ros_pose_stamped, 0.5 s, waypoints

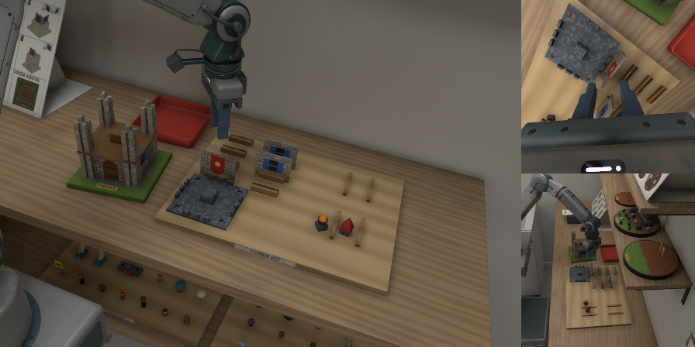R 567 -131 155, 0 0 -100, 74 67 0, 33. Camera -165 -442 685, 75 22 -63, 35 -93 9
pose: {position: {x: 0.5667, y: -0.1311, z: 0.1547}, orientation: {x: -0.408, y: -0.913, z: 0.002, w: 0.001}}
gripper: {position: 0.0332}

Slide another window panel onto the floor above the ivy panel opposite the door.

pose: {position: {x: 0.6203, y: -0.2188, z: 0.1179}, orientation: {x: -0.654, y: -0.757, z: 0.002, w: -0.004}}
